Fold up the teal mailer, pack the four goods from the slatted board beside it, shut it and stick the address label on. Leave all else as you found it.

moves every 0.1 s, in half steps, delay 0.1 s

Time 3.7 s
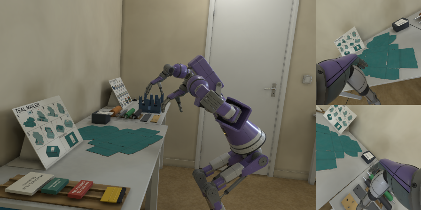C511 R498575773500600500402500480096t515488623i521606624m504606625r487607622e585540815 L526583660500600500598500520096t515512623i521394624m504394625r487393622e573555596

hold
R500496500 L500496500
R501486501e497498506 L500486500e492504503
R503474500e494488509 L503472500e487500504
R501462501e496474507 L501464501e489490506
R500454500e497464503 L501456501e492480509
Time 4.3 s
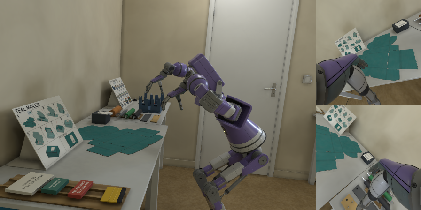C511 R498571773500600500402500480096t515488623i521606624m504606625r487607622e585539816 L526579660500600500598500520096t515512623i521394624m504394625r487393622e571555596

R500446500499500501500e499460501 L500446500499500501500e490476510
R500448500e500458500 L500448500e494472509
R500456500e500458500 L500456500e497472506
R500458500e500458500 L500458500e499472504
R500456500e500458500 L500456500e500470506
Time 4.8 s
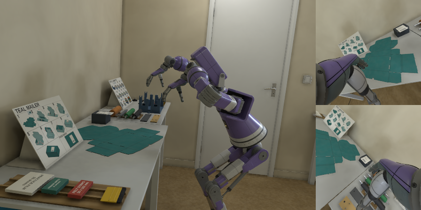C511 R498558773499600499402499480096t515488623i521606624m504606625r487607622e584529816 L527566661499600500598501520096t515512623i521394624m504394625r487393622e570549598

R500456500e499456499 L500456500e500468506
R500456500e499458499 L500458500e500470506
R499458499e499460499 L500458500e497470506
R499458499e500458497 L499458501e499470507
R500462500e501462499 L500462500e499472504
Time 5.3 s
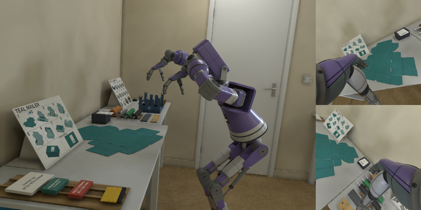C511 R498546773499600499402499480096t515488623i521606624m504606625r487607622e584518816 L527554661499600500598501520096t515512623i521394624m504394625r487393622e569540600

R500464500e500464500 L499464499e500474503
R500462500e500462500 L499462499e499472504
R500460500e500460500 L500458500e497472506
R500456500e499456499 L500456500e497470509
R499462501e499458499 L499462501e497474506
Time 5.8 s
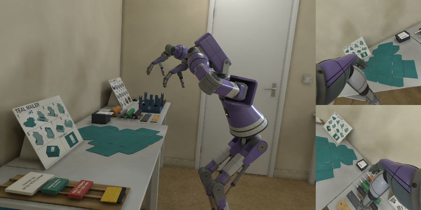C511 R498536773499600499402499480096t515488623i521606624m504606625r487607622e584507815 L527544660499600500598501520096t515512623i521394624m504394625r487393622e569533602

R497474500501500499500e499464501 L499474501501500499500e499482504
R499484499e496478501 L500486500e499492504
R499496499 L499496499e497502503
R500502500
hold
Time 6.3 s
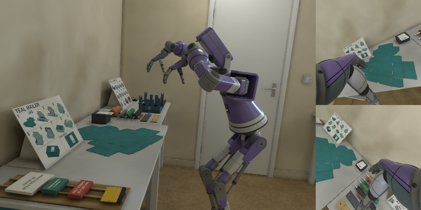C511 R497531773500600500402500480096t515488623i521606624m504606625r487607622e584500816 L526539660500600500598500520096t515512623i521394624m504394625r487393622e568529603

hold
hold
hold
B501503498
B502506494
B503510491
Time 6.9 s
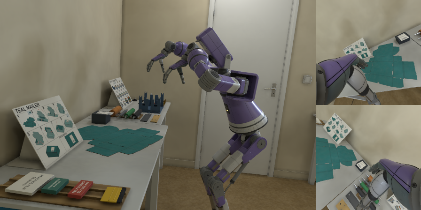C511 R498531773500600500402500481096t515488623i521606624m504606625r487607622e584500815 L526539661500600500598500520096t515512623i521394624m504394625r487393622e568529603

B503513488
B504517485
B506520482
B507523479
B507526477
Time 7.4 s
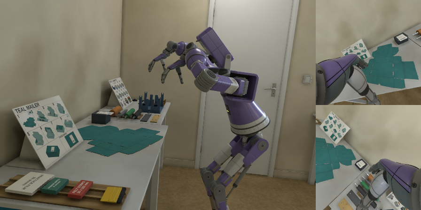C511 R501531771500600500401500486096t515488623i521606624m504606625r487607622e589500810 L523539657500600500599500514096t515512623i521394624m504394625r487393622e562529598

B508529474
B509531472
B510533470
B511535468
B511537467
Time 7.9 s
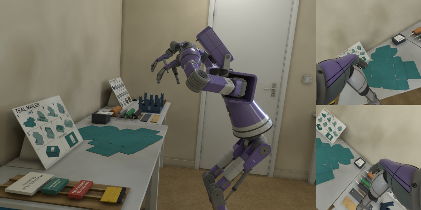C511 R506531767500600500400500496096t515488623i521606624m504606625r487607622e597500798 L517539652500600500600500504096t515512623i521394624m504394625r487393622e550529589

B511537466
B511539465
B512540464
B512539465
B512540464
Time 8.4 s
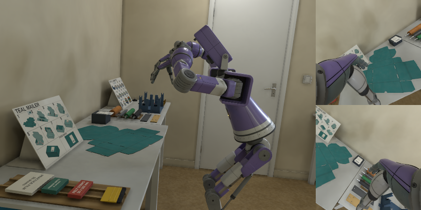C511 R512531762500600500400500509096t515488623i521606624m504606625r487607622e606500780 L508539646500600500600500491096t515512623i521394624m504394625r487393622e534529580

B512539464
B512539464
B511538465
B510536468
B510534470
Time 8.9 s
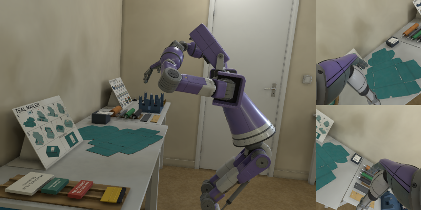C511 R518531755500600500402500522096t515488623i521606624m504606625r487607622e613500762 L498539641500600500598500479096t515512623i521394624m504394625r487393622e515529573

B510532471
B509530472
B508527475
B507525477
L501500501 B506522480
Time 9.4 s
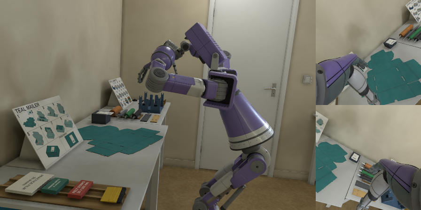C511 R521531750500600500405500531096t515488623i521606624m504606625r487607622e617500746 L490539639500600500595500469096t515512623i521394624m504394625r487393622e500529569

B505519483
B504515487
B503512489
B502508492
B501505496
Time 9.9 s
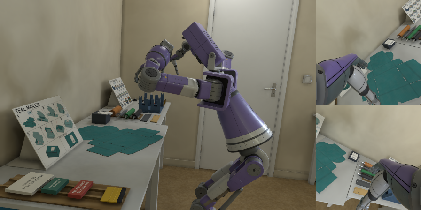C511 R523531748500600500407500536096t515488623i521606624m504606625r487607622e619500738 L486539638500600500593500464096t515512623i521394624m504394625r487393622e491529567

hold
hold
hold
hold
R502504507
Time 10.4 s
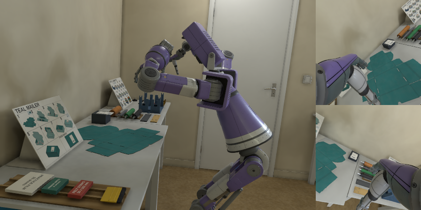C511 R523531747500600500407500537096t515488623i521606624m504606625r487607622e619500736 L486539638500600500593500463096t515512623i521394624m504394625r487393622e490529567

R503510520500504503500
R506520534500506506500
R508530547502508507500
R508542558503510508500
R508554566503512508500
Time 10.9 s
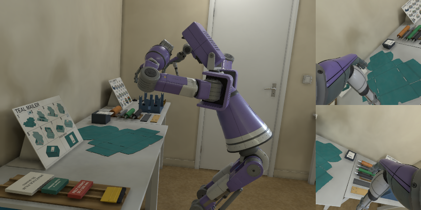C511 R525536755496600501409496541096t515488623i521606624m504606625r487607622e621505739 L486539638500600500593500463096t515512623i521394624m504394625r487393622e490529567

R507568568503512508500e514580525
R504582568504512510500e512594525
R499594561504510510500e507602521
R492606551504510510500e502608516
R481618537504508510500e493614510
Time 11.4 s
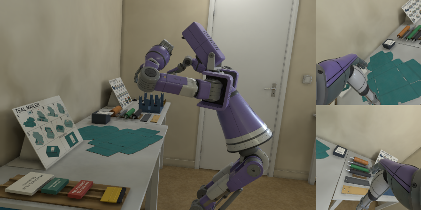C511 R525557773488599504414487550096t515488623i521606624m504606625r487607622e624526745 L486539638500600500593500463096t515512623i521394624m504394625r487393622e490529567

R465624519504504510500e483620503
R452626498507500510500e472626495
R435620475509496511500e459620488
R423614453509492511500e449618478
R416600437507492510500e439612468
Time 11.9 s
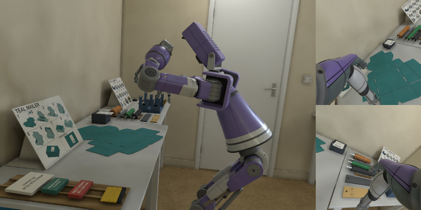C511 R513589773479597509416477549096t515488623i521606624m504606625r487607622e618558745 L486539638500600500593500463096t515512623i521394624m504394625r487393622e490529566

R411586425507496510500
R408570419506500508500
R405556411506502508500
R407536406507502510500
R412518404507502510500e420552447
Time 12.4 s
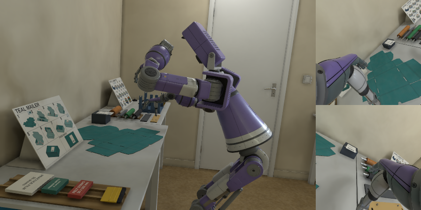C511 R488608753471595514417468546096t515488623i521606624m504606625r487607622e598584734 L486539638500600500593500463096t515512623i521394624m504394625r487393622e490529566

R417504399509500511500e422540449
R422488405509500511500e427530449
R432480412507500513500e436522451
R442476419507498513500e446516455
R455476431507498510500e457512461
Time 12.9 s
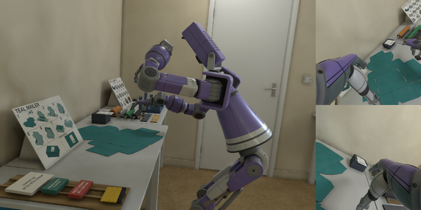C511 R467606728462590521421456544096t515488623i521606624m504606625r487607622e578594721 L486539638500600500593500463096t515512623i521394624m504394625r487393622e490529566

R465478447506500508500e466506469
R478484462504500507500
R488490478
hold
hold
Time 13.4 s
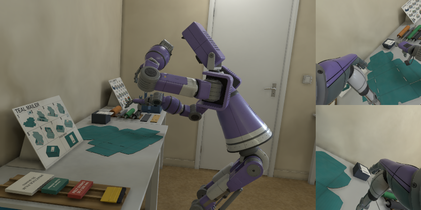C511 R460602718456587524424450541096t515488623i521606624m504606625r487607622e570596714 L486539638500600500593500463096t515512623i521394624m504394625r487393622e490529566

hold
hold
R500508500t500503501i500497501m500497500r500497500 L469532489499502499500t500497501i500503501m500503500r500503500e507510467
R500516500t500508501i500492501m500491500r500491500 L437564478499504496500t500492501i500508501m500509500r500509500e516514435
R499522499t500512501i500489501m500488500r500488500 L420580470497504494500t500488501i500511501m500512500r500512500e517528430
R499520499t500512500i500488500m500488500r500488500 L420576470499502496500t500488500i500512500m500512500r500512500e515536447
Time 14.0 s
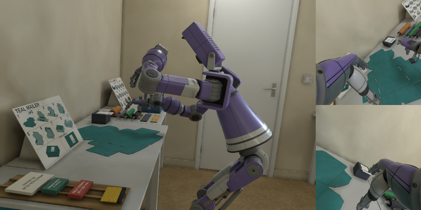C511 R460604718456587524424450541090t515494624i521599626m504600625r488600622e570597713 L478547635502600499592498462090t515506624i521401626m504400625r488400622e491530560

R501522501t500511500i500489500m500488500r500488500 L422580471499504496500t500489500i500511500m500512500r500512500
R501520501t500512500i500489500m500488500r500488500 L423578473499504496500t500488500i500511500m500512500r500512500
R500520500t500513500i500489500m500488500r500488500 L422578471499504496500t500487500i500511500m500512500r500512500
R499518499t500512500i500489500m500488500r500489500 L422578471499504496500t500488500i500511500m500512500r500511500
R500518500t500504500i500498500m500499500r500495500 L423578473499502496500t500496500i500502500m500501500r500505500
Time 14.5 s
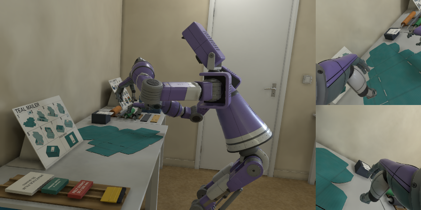C511 R460609718456587524424450541052t515513624i521581626m504580625r488580622e572598712 L458568628507600497591492459052t515487624i521419626m504420625r488419622e494541550

R500520500t501518497i500490499m500495499r500496500 L423578473499502496500t501482497i500510499m500505499r500504500
R500520500t500501500i500497500m500497500 L422580474497504497500t500499500i500503500m500503500
R500518500t500507499i500493499m500495499 L420580473497504497500t500493499i500507499m500505499
R500518500t499494501i500502500m500499500 L422578471499504496500t499506501i500498500m500501500
R500518500 L423578473499504496500i500498500
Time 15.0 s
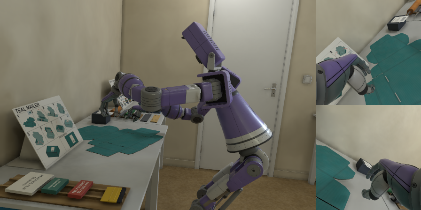C511 R460614718456587524424450541034t515524624i521572625m504574625r488575622e573599711 L437588621512599494589487456034t515476624i521428625m504426625r488425622e495549551

R500518500 L423580473497504497500
R500518500 L425580474499504499500
R500520500 L437586478499502499500
R500518500 L453590485499502499500
R500518500 L473594490
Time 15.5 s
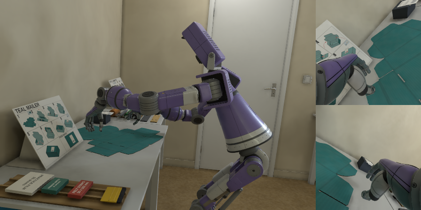C511 R460619718456587524424450541039t515519624i521574625m504574625r488575622e574601709 L419609615516598492587483454040t515481624i521426625m504426625r488425622e493556561

R500516500 L489586497
R500510500 L499556499
hold
L500502500
hold
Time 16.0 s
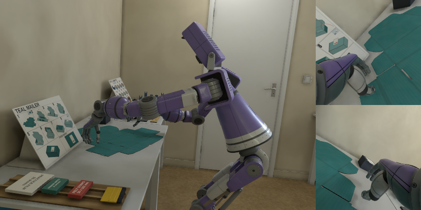C511 R460622718456587524424450541039t515519624i521574625m504574625r488575622e574602708 L417624614515598492587483453040t515481624i521426625m504426625r488425622e493563567

hold
hold
R503520494 L506520497
R504538487 L513538496
R510532479500498500500e511510491 L521530498e508510480
R515512479 L528510502500498500500e508500469
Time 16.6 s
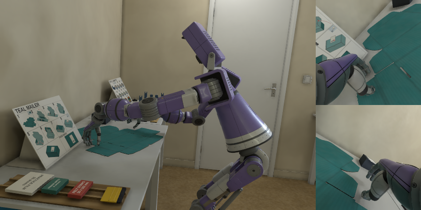C511 R460626717456587524424450541039t515519624i521574625m504574625r488575622e575603707 L418628614515598492587483453040t515481624i521426625m504426625r488425622e494565567

R530506490 L541508507
R540506505t501495501 L548508511
R547504515t501493501 L555508512
R547504518500498500500 L558508512500498497500
R543506516500496500500t500492501 L560508511500496497500i501501501
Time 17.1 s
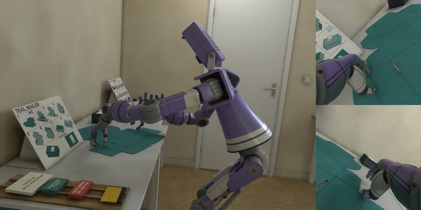C511 R468627715456587524424450540035t516524624i521574625m504574625r488575622e582604709 L428628615514599492587484454040t515481624i520425625m504426625r488425622e496565557

R540506514500494500500t499491501 L561508509499496496500
R536506512499494499500 L562508505499496496500
R534506511500492497500t499490501 L567508503499494496500i502503500
R531506508501490499500t499489501 L568510499499492496500i502504500
R530506507500490500500 L568510496499490496500
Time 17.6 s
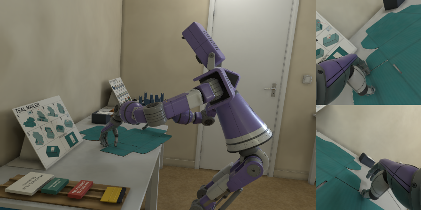C511 R478627718454587521422450537036t515523624i521574625m504574625r488575622e593603715 L443628616514599494590485459041t515481624i520423626m504426625r488425622e501566548

R525508502499488499500t500489501 L572508492499490496500e518496467
R521508501500488497500t500488501 L573508488499488496500i501504499e518494467
R520508497500486500500 L576508485499486496500
R517508494500484500500t500487501 L579508485499486496500
R514508491499482499500 L582506482499484496500i500502500
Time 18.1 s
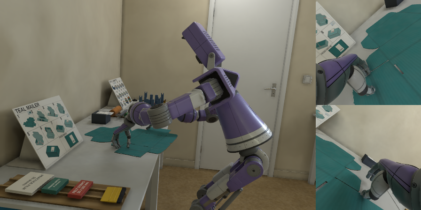C511 R484626719452586516418449528037t514522624i521574625m504574625r488575622e601599721 L460628613515599495594484469039t515481624i522427625m504426625r488425622e506566539

R510508490499482499500t501486501 L580506481499482496500
R507508490499484499500 L565506485499484496500
R504508490501488499500t503486500 L548506488497490497500i500500501
R503510491501490499500 L539506491499492499500
R503510491499492499500 L537506491500492497500i499500500
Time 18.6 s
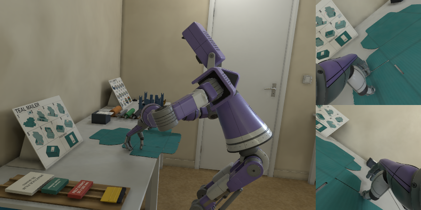C511 R486626717450586510415449516039t513520624i521574625m504574625r488575622e603594726 L477628609516599497597484482039t515481624i522427625m504426625r488425622e511566533

R503510494499494499500t504487501 L525508494499494496500
hold
Rt505488501
Rt505488501 L503508497i500501500
R501506496 L503502497
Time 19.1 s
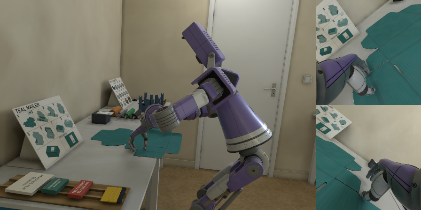C511 R486626716450586508414450512040t514519624i521574625m504574625r488575622e603592728 L482628608516599498598484486040t515481624i521426625m504426625r488425622e512566531

R506482489499496496500 L496480499500508497500
R510460479500488492500t505489501e493458535 L486456500503516500500e496470490
R522466469503480489500t503495501e496446541 L480458503503526503500e500466486
R536488457504474484500t498508500 L480476503504532504500i500499500
R542502451504472482500t496511499 L480490500504534504500
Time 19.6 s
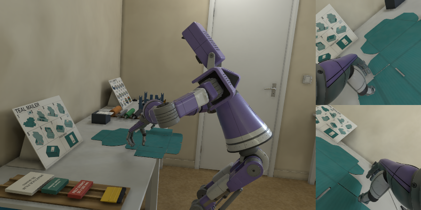C511 R489621710456590504410456502051t519508625i521574625m504574625r488575622e603586733 L479622608515599497595485472039t515481624i521427625m504426625r488425622e512562529

R542506451503472480500 L479494499504534504500
R542506451503470480500t498505499 L479494502507536504500
R542506451504470482500 L480494503507536504500
R540504450505470480500t500501500 L482494502506536503500
R540506450504470479500 L480496500504536504500
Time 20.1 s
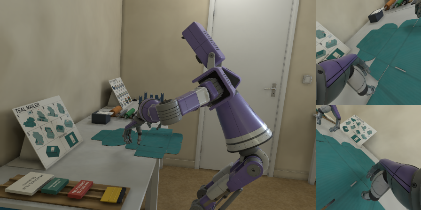C511 R501622697472596498407472476040t515519624i521574625m504574625r488575622e603576740 L474620609511599498581490442040t515481624i521426625m504426625r488425622e514558526

R540506450503472480500 L480496500506536506500
R542506449503470480500 L480496500507536504500
R542506449505470480500 L480494500506536503500
R538506453504474482500 L480494500504534504500
R524504470501482487500 L480496503506536506500
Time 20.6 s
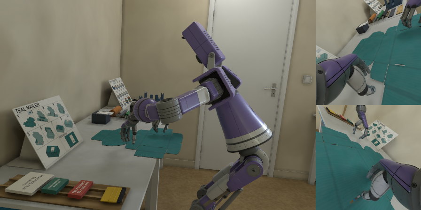C511 R512624683490599497413490452040t515519624i521574625m504574625r488575622e598572741 L468618609507600500558496419040t515481624i521426625m504426625r488425622e514556525

R508500489 L479496502506536506500
L479494502506536506500
L480494500504536504500
L482496502504536504500
L480496500504536504500e482504519
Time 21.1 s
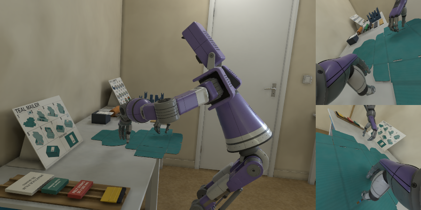C511 R514624681494600496415493447040t515519624i521574625m504574625r488575622e596572741 L463617610503600503529502404040t515481624i521426625m504426625r488425622e512557528

L480496500504536504500
L479494502506536506500
L479496502507536504500
L480496500504534504500
L489498500503522503500
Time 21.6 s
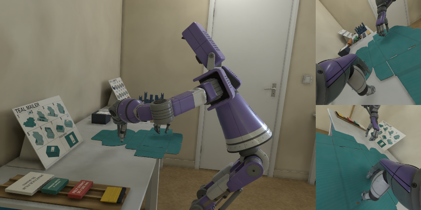C511 R514624681494600496415493447040t515519624i521574625m504574625r488575622e596572741 L457616610501600508496508400040t515481624i521426625m504426625r488425622e507559534

hold
hold
hold
Rt509490500i500508500m500508500r500509500
Rt516476500i500517500m500516501r500518501
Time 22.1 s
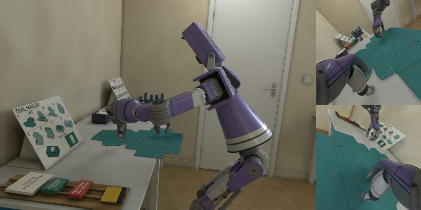C511 R514624681494600496415493447040t515519624i521575625m504574625r488575622e596572741 L456615611501600509490509401040t515481624i521426625m504426625r488425622e506560536

Rt515475500i500518500m500518502r500518500
Rt514473495i501518498m500518500r499518498
Rt515475489i502518496m501518498r498518497
Rt517477485i503518495m501518497r498518496
Rt516485488i502517494m500518496r498517494
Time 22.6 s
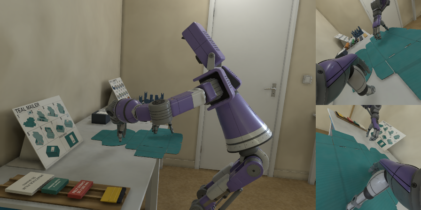C511 R514624681494600496415493447096t541478618i522604623m505603625r486606620e596572741 L456615611501600509490509401040t515481624i521426625m504426625r488425622e506560536

Rt513493491i502517492m500518494r498517492
Rt513498493i501516491m500518493r498517491
Rt514498491i501515490m500517491r499516490
Rt513500493i501513490m500514493r499513491
Rt512501494i501511491m500510495r499509493
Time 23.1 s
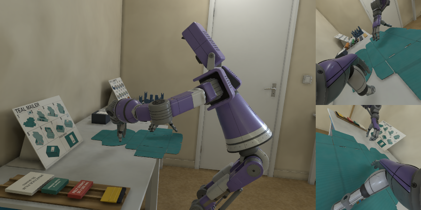C511 R514624681494600496415493447096t565469603i525631609m505632615r483633607e596572741 L456615611501600509490509401040t515481624i521426625m504426625r488425622e506560536

Rt511502494i501509491m500507497r499506495 Lt509501500i500491500m500492500r500491500
Rt514502490i501507492m500506497r500505496 Lt517502500i500483500m500484502r500482501
Rt514501488m500506497r500504497 Lt517502500i500482500m500482502r500482500
Rt514503488m500506496r500504497 Lt515501498i501482498m500482500r499482498
Rt513504488m500506496 Lt514500498i503482497m501482499r498482497
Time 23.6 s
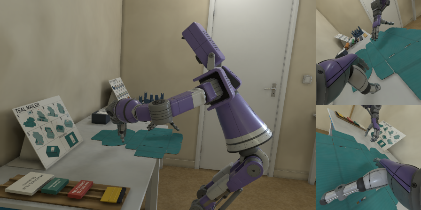C511 R514624681494600496415493447096t587474590i526643597m505645609r483643599e596572741 L456615611501600509490509401060t532483624i521408625m504409627r487407622e506560536

Rt513505487m500505496 Lt513500497i503482495m501482497r498482496
Rt512506486m500505495 Lt512500498i502483494m500482496r498483494
Rt511506485 Lt511499497i501483492m500482494r498483492
Rt509505486 Lt511499496i501485491m500482493r498483491
Rt507504489 Lt510499496i501488492m500483492r499484490
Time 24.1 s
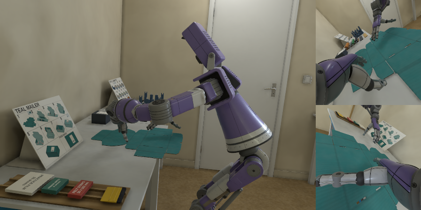C511 R514624681494600496415493447096t607483568i527644597m505653602r482645598e596572741 L456615611501600509490509401089t552482620i524378616m505379621r484377613e506560536

Rt506505490 Lt509499496i501489491m500485491r499487491
Rt506506487 Lt509499496i501489490m500488493r499491493
Rt506506485 Lt509499495i501490490m500492495r499494495
R504502499t505506487 L497502494t508499496i501491491m500494497r500495496
R530516487497502506500t504506488 L490518468503498491500t504499498m500495497r500496497
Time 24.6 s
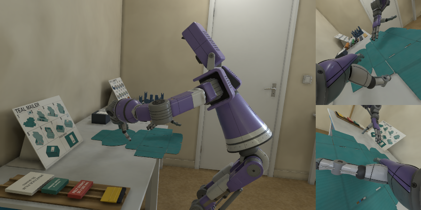C511 R514624681494600496415493447096t617492548i527644597m505653602r482645598e596572741 L456615611501600509490509401096t568481613i526361601m505358610r483360601e506560536

R558530472493504513500t504507487 L481536439507496484500t500499500m500495497r500496497
R572538464490506516500t503505489 L478544423508494480500t499500501m500495497
R573538462490506516500 L476546421508494480500m500496497
R572538464490506516500 L476548430507494482500m500495496
R574538464490504516500 L479554444505496483500t501500499
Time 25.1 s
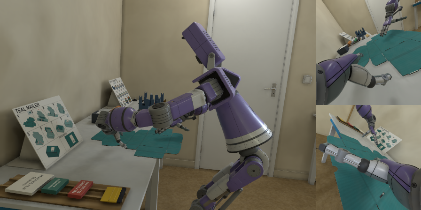C511 R529632672482598490415480452096t623508536i527644597m505653602r483645598e610575740 L452625594515598515496516401096t569480613i527357597m505350605r483355597e506564538

R574538464490504516500t499493496 L488552475504498490500t504499498
R567538468492504514500e573514468 L497548503t508499495
R546538478e549516472 L502532510t512497492
R515536493e518518481 L500512506t515496489
R500528500e503514489 Lt515495487
